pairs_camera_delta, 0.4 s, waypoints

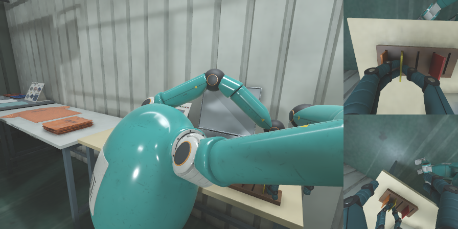R 360 233 553, -2 97 25, -99 1 -11, 96, tips 0 -57 146, 12 56 147, -12 56 147. L 390 283 755, -1 97 24, -82 -14 55, 0, tips 0 10 145, 12 -8 147, -12 -8 146. Base. Camera 511, 1 -97 -25

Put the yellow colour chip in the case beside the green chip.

R: position x=+0 y=+0 z=+0 grip=+1 thumb thumb_x=+0 thumb_y=-1 thumb_z=+0 index index_x=+0 index_y=+1 index_z=+0 middle middle_x=+0 middle_y=+0 middle_z=+0 | L: position x=+0 y=-11 z=-3 grip=-1 thumb thumb_x=+0 thumb_y=-20 thumb_z=-11 index index_x=+0 index_y=+16 index_z=-8 middle middle_x=+0 middle_y=+15 middle_z=-7 | base forward=+0 left=+0 turn_left=+0.0
